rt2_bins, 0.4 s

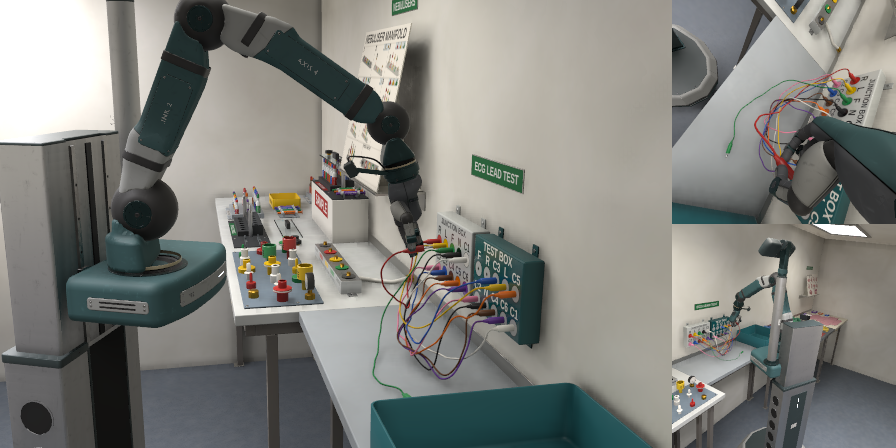R 532 90 256, 33 -53 -78, 1 83 -56, 0, tips 18 36 106, 20 56 108, 6 45 62. Base. Camera 652 -1091 575, -21 95 -22, 98 22 0

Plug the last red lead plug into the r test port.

0 159 158 119 117 143 178 255 129 133 125 129 124 124 128 128 128 128 128 128
